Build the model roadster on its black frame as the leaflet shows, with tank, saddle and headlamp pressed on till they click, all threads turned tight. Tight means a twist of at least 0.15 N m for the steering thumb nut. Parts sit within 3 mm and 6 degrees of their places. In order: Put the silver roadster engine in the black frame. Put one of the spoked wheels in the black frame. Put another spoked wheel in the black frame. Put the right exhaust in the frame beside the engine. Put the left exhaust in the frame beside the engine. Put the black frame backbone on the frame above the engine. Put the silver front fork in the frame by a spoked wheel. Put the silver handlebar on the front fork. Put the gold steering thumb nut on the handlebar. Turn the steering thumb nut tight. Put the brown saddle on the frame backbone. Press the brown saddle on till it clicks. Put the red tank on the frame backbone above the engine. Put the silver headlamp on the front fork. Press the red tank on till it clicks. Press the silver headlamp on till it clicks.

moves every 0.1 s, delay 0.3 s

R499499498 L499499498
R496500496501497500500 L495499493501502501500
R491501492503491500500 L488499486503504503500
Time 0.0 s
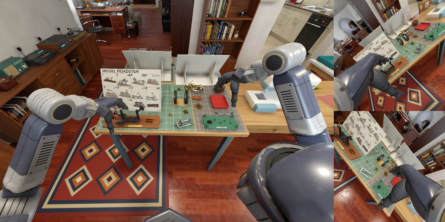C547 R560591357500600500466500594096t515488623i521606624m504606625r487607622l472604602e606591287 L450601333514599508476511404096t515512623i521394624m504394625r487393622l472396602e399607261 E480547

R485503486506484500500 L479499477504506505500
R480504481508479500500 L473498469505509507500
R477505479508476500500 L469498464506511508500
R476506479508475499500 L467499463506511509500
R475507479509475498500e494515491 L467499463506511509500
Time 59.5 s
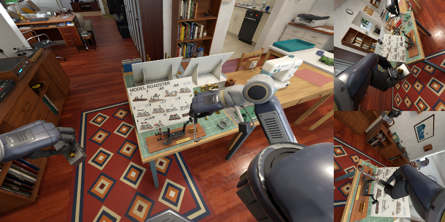C546 R528600339494593537401490507003t515534624i516559625m507545563r490543556l478541551e600608290 L420590299489593536428517432030t514477624i523432625m505432625r490457556l478458551e389611236 E480547

B533450466
B535447464
B536445462
B535445462
B534446463
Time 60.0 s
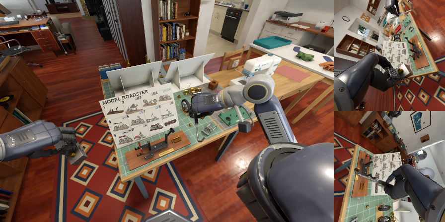C546 R528600338493593537401490507003t516534624i519559625m507545563r490543556l478541551e600608289 L420590299488593535428517432030t514477624i523432625m505432625r490457556l478458551e388611236 E480547

B533449465
Rt504518494i500481492 B531454468
B527460472
B523467475
B519475480
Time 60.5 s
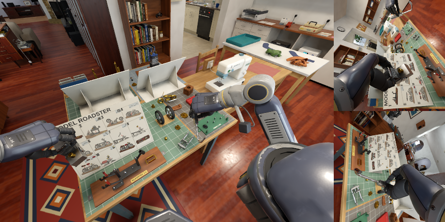C546 R528600338493593536401490507003t515534624i519559625m507545563r490543556l478541551e598608287 L420590298488593535428516432030t514477624i523432625m505432625r490457556l478458551e387611233 E480547

B513484487
B506492495
hold
hold
hold
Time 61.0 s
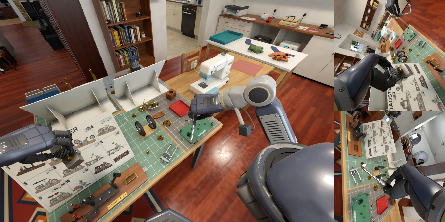C547 R525600334493593536401489507003t518533624i516559625m507545563r490543556l478541551e594607281 L418590294488593535428516432030t514477624i523432625m505432625r490457556l478458551e384612223 E480547

Rt500519493i503482493
hold
hold
hold
hold
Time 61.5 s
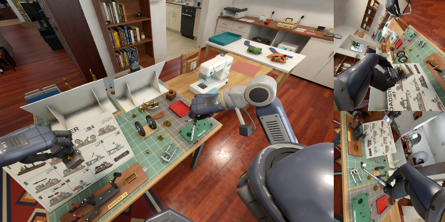C547 R526600335493593537401490507003t518534624i516559625m507545563r490543556l478541551e595608283 L418590295488593536428517432030t514477624i523432625m505432625r490457556l478458551e385612226 E480547

hold
hold
E511503
E537511
E571522
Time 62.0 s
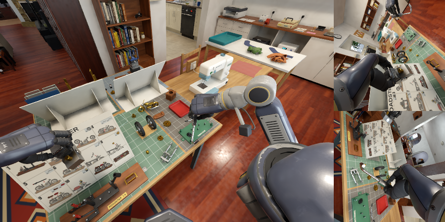C547 R526600335493593537401490507003t517534624i516559625m507545563r490543556l478541551e595608283 L418590295488593536428517432030t514477624i523432625m505432625r490457556l478458551e385612225 E480547

E602531
E622537
Rt500518493 E627539
E617535
E591528
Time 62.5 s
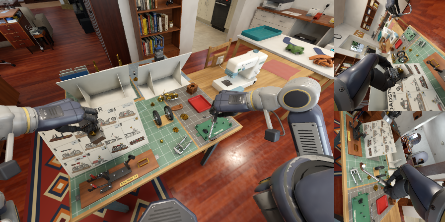C552 R558598322505593537408490538003t517534624i516559625m507545563r490543556l478541551e607606251 L443588318500593537411517458030t514477624i523432625m505432625r490457556l478458551e389610262 E498552

E555517
hold
hold
hold
hold
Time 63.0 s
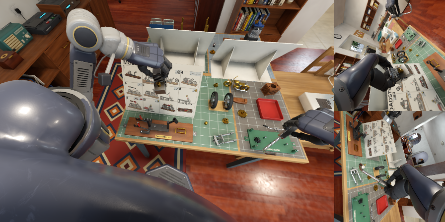C561 R595595282522593530439490578003t516534624i516559625m507545563r490543556l478541551e603603197 L494585336518593533402517508030t514477624i523432625m505432625r490457556l478458551e419607314 E528561

hold
hold
R494501510501500501500 L499506499500507502500
R488501519502499502500 L499512497500514504500
R483502528502499503500 L499517496499521506500e492490504
R480502535502499504500 L498520494499526508500e485482507
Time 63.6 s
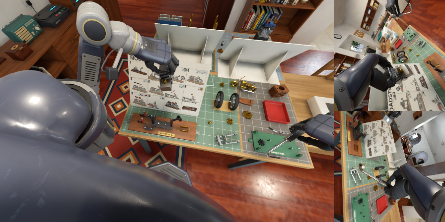C561 R595595282522593530440489579003t516534624i516559625m507545563r490543556l478541551e602603196 L496586336519593532402515514030t514477624i523432625m505432625r490457556l478458551e421607316 E529562

R479502536503499504500 L497522493499528508500e486481508
R481501533504499503500 L498522492499529507500e489480510
R485501526503499502500 L499521492499529506500e490478512
R489501518502500502500 L499521492499530505500e494478515
R495501509 L498522492499530505500e495474517
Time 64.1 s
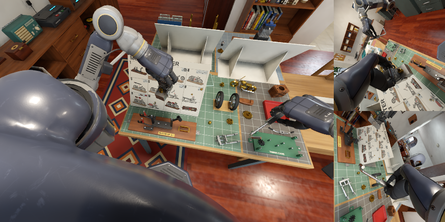C561 R585596299516592535439481577003t516534624i516559625m507545563r490543556l478541551e607603208 L495597331519596521419504558030t514477624i523432625m505432625r490457556l478458551e415601317 E529562

Rt500518494i503481492 L498522492500529504500e496472517
R499501502 L499522492500529503500e500473518
R499501502 L499522492499530503500e507476520
L499522493499530502500e511476521
L499523493499529501500e512477520
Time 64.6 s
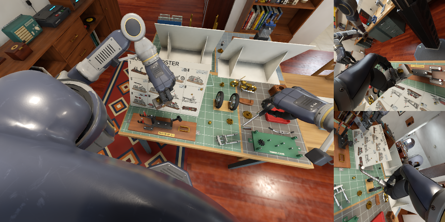C561 R582596303514592537440479577003t515534624i516559625m507545563r490543556l478541551e607603212 L495608325520598509463499593030t514477624i523432625m505432625r490457556l478458551e412588324 E529562

L499527493500527500500e514483517
L499529494500523500500e515495512
Rt503519494 L499527497500514500500e512505506
L499523500500506500500e506507501
L499514502
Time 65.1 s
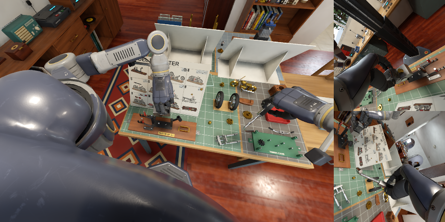C561 R582596303514592537440479577003t514533624i516559625m507545563r490543556l478541551e607603212 L494622319519598498514499599030t514477624i523432625m505432625r490457556l478458551e418580332 E529562

hold
hold
hold
hold
hold
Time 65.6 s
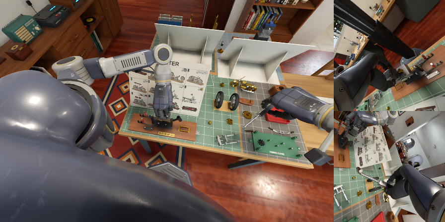C561 R582596303514592537440479577003t514533624i516559625m507545563r490543556l478541551e607603212 L494629319519598497520499598030t514477624i523432625m505432625r490457556l478458551e419583332 E529562

R499502504 L500502503
R499503505t504519493 L500502504
L500502504
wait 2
L498509499500499501500
L497517498500499502500
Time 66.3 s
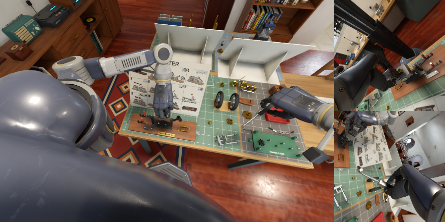C561 R582596304514592537440479577003t515533624i516559625m507545563r490543556l478541551e607603212 L494629320519598497520499598030t514477624i523432625m505432625r490457556l478458551e420583332 E529562

L498523500
L499526502e502508498
L500527502e503507499
L500526501e504508498
L500523502e504508498
